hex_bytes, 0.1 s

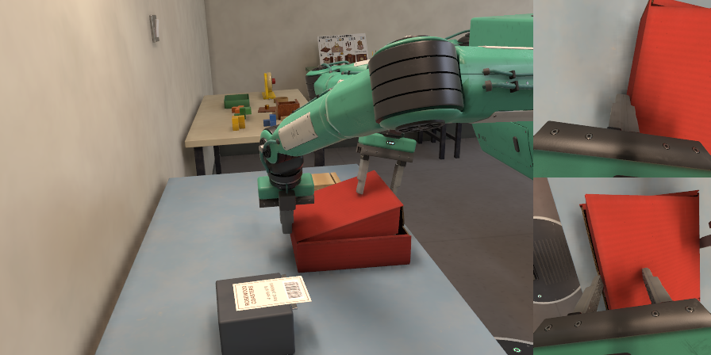R 213 377 972, -23 96 -18, -97 -24 -4, 61. L 17 438 945, -1 97 25, 100 0 4, 0. Base. Camera 492, -2 32 95, 100 6 0

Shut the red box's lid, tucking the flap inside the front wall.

7FB7FE809800800800738800800800800800800F57800800800
